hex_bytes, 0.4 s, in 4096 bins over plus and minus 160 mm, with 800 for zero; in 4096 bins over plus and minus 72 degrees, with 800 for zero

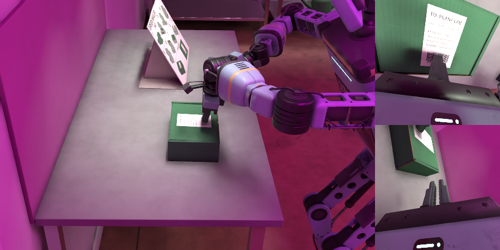R 120 761 1493, -79 25 -55, -30 -95 0, 9. L 71 799 1292, -14 97 21, 4 -20 98, 0. Base. Camera 888, 1 54 84, 100 -2 0

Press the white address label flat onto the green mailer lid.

7EF8127E7800800800EA783C7E45EA800800800FFE800800800
